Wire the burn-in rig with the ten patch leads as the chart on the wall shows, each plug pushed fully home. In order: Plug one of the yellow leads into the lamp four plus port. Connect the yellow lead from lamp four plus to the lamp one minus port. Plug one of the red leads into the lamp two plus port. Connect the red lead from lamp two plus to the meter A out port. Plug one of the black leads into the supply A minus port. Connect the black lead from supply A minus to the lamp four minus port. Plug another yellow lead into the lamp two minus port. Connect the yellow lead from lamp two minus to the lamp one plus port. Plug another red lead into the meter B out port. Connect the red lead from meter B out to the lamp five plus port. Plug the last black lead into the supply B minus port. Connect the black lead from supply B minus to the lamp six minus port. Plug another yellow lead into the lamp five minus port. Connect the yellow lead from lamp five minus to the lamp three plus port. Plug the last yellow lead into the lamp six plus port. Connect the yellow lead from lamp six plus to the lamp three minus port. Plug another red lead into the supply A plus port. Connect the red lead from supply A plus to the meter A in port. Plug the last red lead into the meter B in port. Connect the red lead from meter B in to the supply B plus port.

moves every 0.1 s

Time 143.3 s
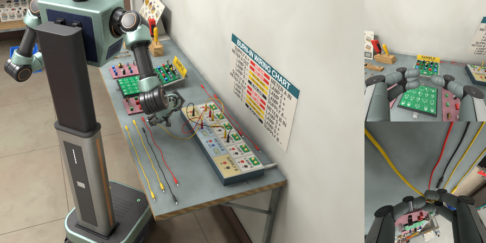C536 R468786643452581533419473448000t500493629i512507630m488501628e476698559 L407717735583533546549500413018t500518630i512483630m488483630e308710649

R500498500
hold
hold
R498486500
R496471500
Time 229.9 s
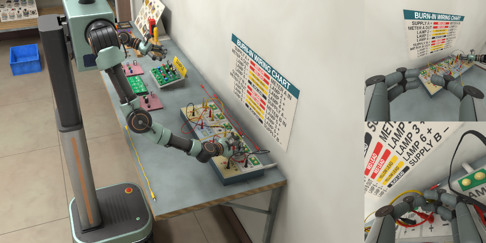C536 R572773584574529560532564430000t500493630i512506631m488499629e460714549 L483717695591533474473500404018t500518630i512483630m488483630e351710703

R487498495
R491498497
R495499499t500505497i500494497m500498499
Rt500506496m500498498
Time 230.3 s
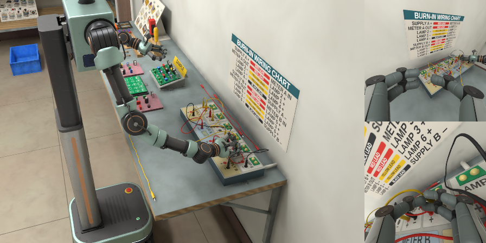C536 R568772582574529560531564430000t500493630i512506631m488500630e456714547 L483717694591533474473500404018t500518630i512483630m488483630e351710703

R499502500
R499505500t500507495i500493496m500497498
R499506500
R498507500t500508495
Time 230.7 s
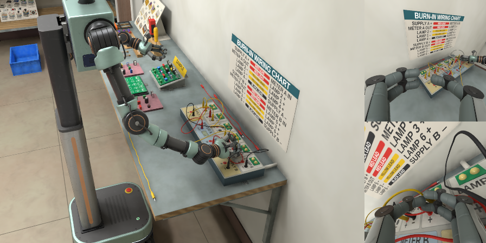C536 R568774582574529560532564430000t500493630i512505631m488499629e458714548 L482717695591533474473500404018t500518630i512483630m488483630e351710703

Ri500492496m500497498
Rt500509494i500492495
hold
Rt500506496i500494497m500499499
R499502499499500501500t500504497i500496498m500501500
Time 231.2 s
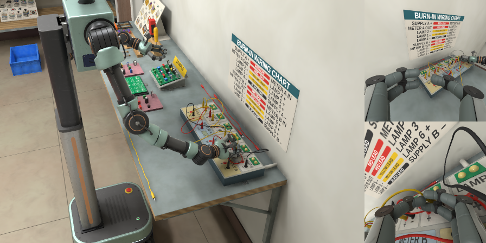C536 R568775583574529561532564430000t500492630i512505631m488499629e458714548 L482717695591533474473500404018t500518630i512483630m488483630e351710703

R499503499495500506500
R498503499491500511500
R498502499489500513500t500505497m500499500
R498503498489500513500
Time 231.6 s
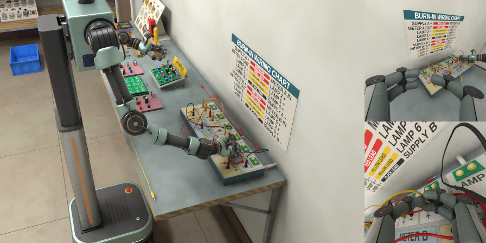C536 R568775583571541558526561425000t500492630i512505631m488500629e456714546 L482717695591533474473500404018t500518630i512483630m488483630e351710703

R498503497489500513500t500506496i500495497m500498499
R498506496492501510500
R499509496496501506500t500507496i500494497m500498499
R499510497
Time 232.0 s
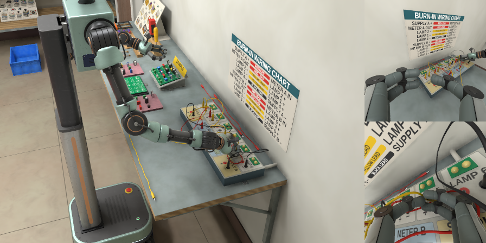C536 R568776582563558551517554418000t500492630i512504631m488499629e457713545 L482717695591533475473500404018t500518630i512483630m488483630e351710703

R497513497t500509495i500494496m500497498
R496515497
R497515498
R498514498t500510495i500493497m500497498
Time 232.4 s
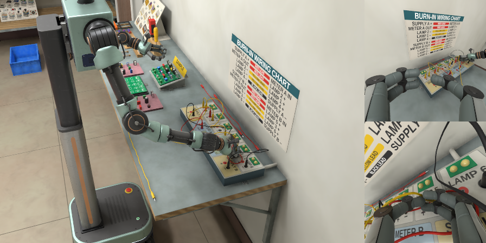C536 R568778582564558551517555418000t500491630i512504630m488499629e458713546 L482717695591533474473500404018t500518630i512483630m488483630e351710703

hold
Rt500512494i500493497m500496498
hold
Rt500513493i500492496m500496497
R497515498
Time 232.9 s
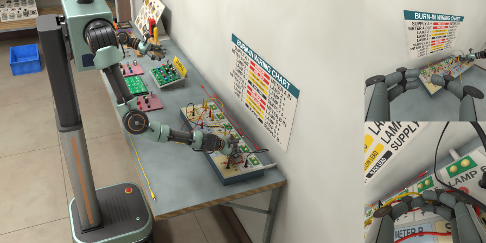C536 R568778582564557551517555418000t500491629i512503630m488498628e458713546 L482717695591533474473500404018t500518630i512483630m488483630e351710703

R497518498
R497519498t500514492i500491495m500495496
hold
hold
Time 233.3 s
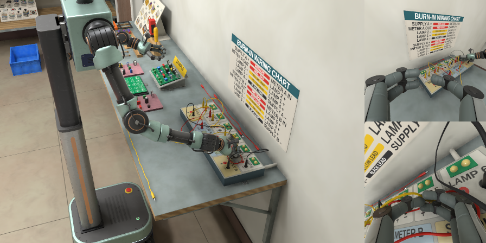C536 R568778582564557551517555418000t500491629i512503629m488497628e459713547 L481717695591532474473500404018t500518630i512483630m488483630e351710703

R498521497t500516492i500490495
R499523497
Rt500517491i500490495m500494496
hold
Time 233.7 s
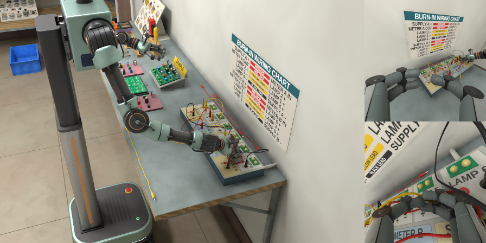C536 R568778582564557552517555418000t500490629i512503629m488497628e460713548 L481717695591532474473500404018t500518630i512483630m488483630e351710703

Rt500518490i500489494m500494495
hold
hold
Rt500519489m500494495
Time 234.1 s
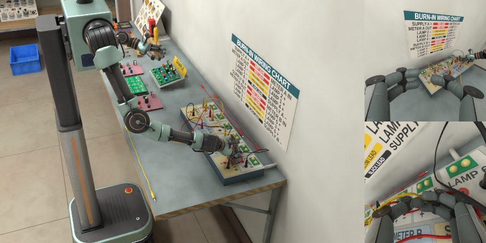C536 R568779582564557551517554418000t500490629i512502627m488496628e460713548 L481717695591532474473500404018t500518630i512483630m488483630e351710703

R497519498
R496510499
R494501501
R496496501
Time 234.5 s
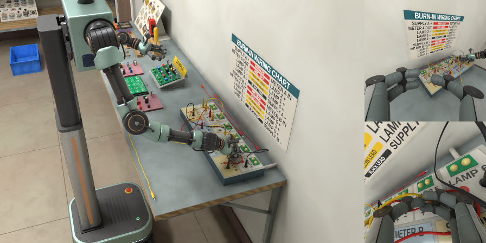C536 R568778582563559551516554418000t500492629i512504629m488496628e458714546 L482717695591533474473500404018t500518630i512483630m488483630e351711703

R497492500501500500500
R497490500505500494500
R498488501509499489500t500515490m500494495
R499486501512500486500t500515488i500485491m500492494
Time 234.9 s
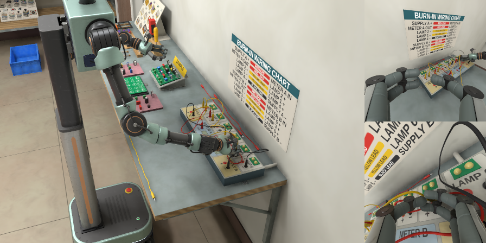C536 R568774582568548556522559423000t500494630i512506631m488498629e455714544 L483717694591533474473500404018t500518630i512483630m488483630e351710703

R499486500512500485500t500514490i500486492m500493495
R499487500511500486500t500512491i500488493m500494496
R502483500507500491500t500511492i500488494m500495497
R504483500t500508495i500491496m500498498
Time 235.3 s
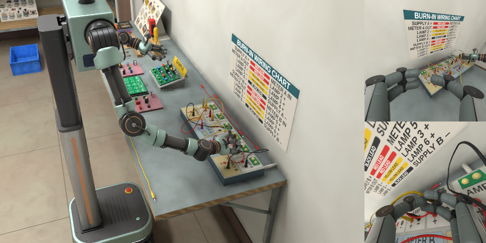C536 R568768582574529561532564430000t500494630i512506631m488498629e455714544 L483717694591533474473500404018t500518630i512483630m488483630e351710703

R507488501
R508496501
R506506501
R504513501
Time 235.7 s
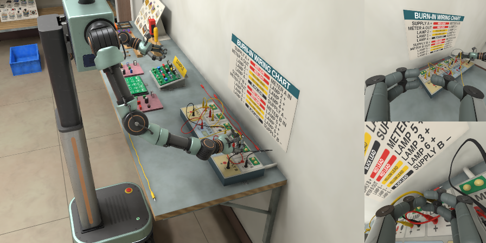C536 R571768583574529561532565431000t500494630i512506631m488499629e457713545 L483717695591533475473500404018t500518630i512483630m488483630e351710703

R501514501
R500511500
R497507499
R494502499
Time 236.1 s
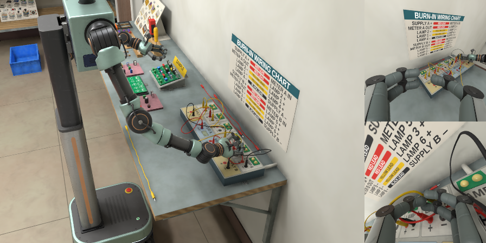C536 R571772583574529561532564431000t500494630i512506631m488499629e461713549 L483717695591533475473500404018t500518630i512483630m488483630e351710703

R488501499
R483499499
R479499498
R481499498
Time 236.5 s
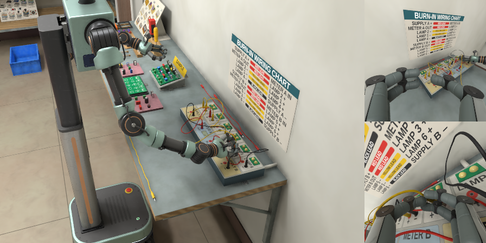C536 R564773582574529561532564430000t500494630i512506632m488499629e454715545 L482717694591533474473500404018t500518630i512483630m488483630e351710703

R486499499
R494498499
R506498495
R515499492
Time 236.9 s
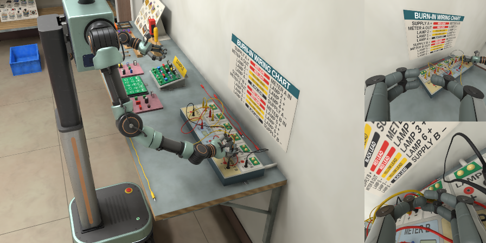C536 R564772581574529561532564430000t500494630i512506632m488499629e452714544 L482717695591533474473500404018t500518630i512483630m488483630e351710703

R517499496
R515499501
R513499507
R510499511
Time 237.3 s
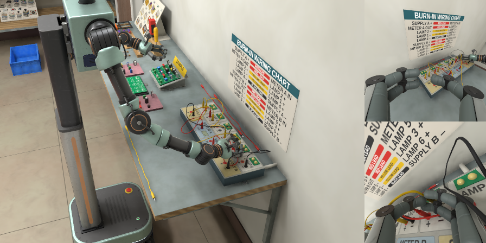C536 R571772582574529561532565431000t500494630i512506632m488499629e459713547 L483717694591533475473500404018t500518630i512483630m488483630e351710703

R501499515
R491499515
R482499509
R479499500
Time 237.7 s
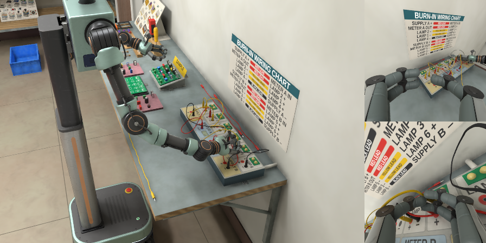C536 R567772587574529561532564430000t500494630i512506632m488499629e456715549 L483717695591533474473500404018t500518630i512483630m488483630e351710703

R480499490
R486499485
R503498490
R517497498
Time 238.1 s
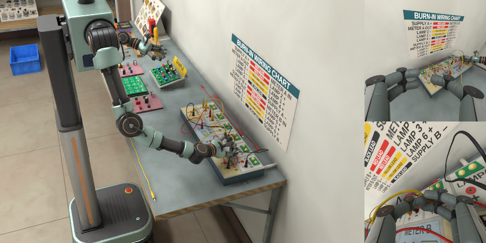C536 R563772582574529561532564430000t500494630i512506632m488499629e452715544 L482717694591533474473500404018t500518630i512483630m488483630e351710703

R516496502
hold
hold
hold
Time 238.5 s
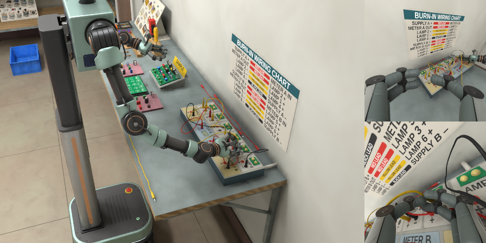C536 R568772583574529561532564431000t500494630i512506632m488499629e456714546 L483717695591533474473500404018t500518630i512483630m488483630e351710703

hold
hold
R500499500499500500500
R499499500497500503500
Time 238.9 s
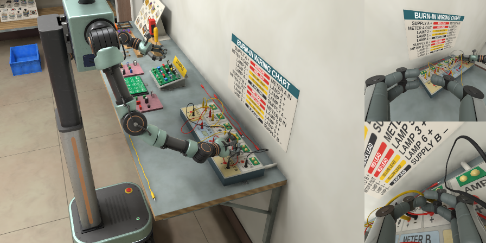C536 R568772582574529561532564430000t500494630i512506632m488499629e456714546 L483717694591533474473500404018t500518630i512483630m488483630e351710703

R499499500494500506500
R498499500493500507500
R498499499493500507500
R499500499
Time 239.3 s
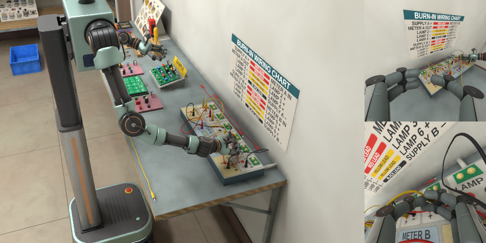C536 R567772582570542557525560424000t500494630i512506632m488499629e454714544 L482717694591533475473500404018t500518630i512483630m488483630e351710703

R500501500498500501500
R499504501
R499505500500500500500
R499505500
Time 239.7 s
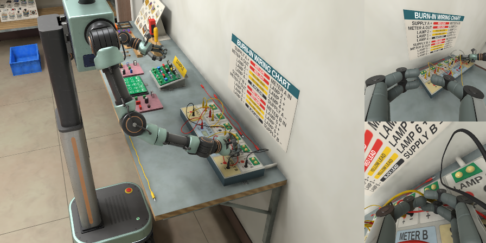C536 R568774582570543557525560424000t500494630i512506632m488499629e455714545 L483717695591533474473500404018t500518630i512483630m488483630e351710703

R499505500
R498504500
Rt500509494
Rt500511492i500489494m500495496
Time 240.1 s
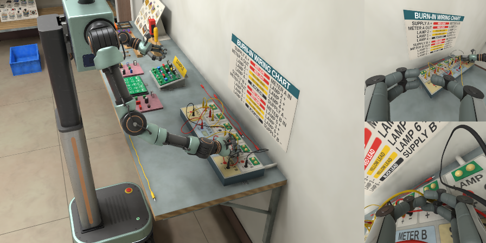C536 R567775582570543557526560424000t500493630i512506632m488499629e456714546 L482717695591533474473500404018t500518630i512483630m488483630e351710703

Rt500512491i500488493m500494496
R499501499499500501500t500514489i500486491m500492494
R499502499497500504500t500516488i500485491m500491494
R499503499494500508500t500516487i500485490m500490493
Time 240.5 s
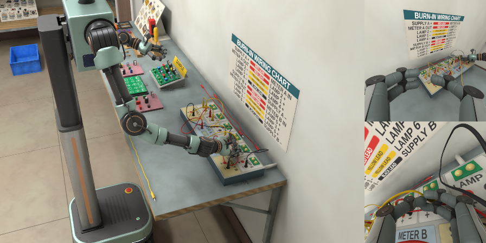C536 R567775582569547556523558422000t500494630i512505631m488498629e456714545 L482717695591533475473500404018t500518630i512483630m488483630e351710703

R499503498492500510500m500491493
R499502497492500509500t500515488i500486491m500492494
R499504497495500506500t500512491i500489493m500495496
R498508497t500511492i500489494
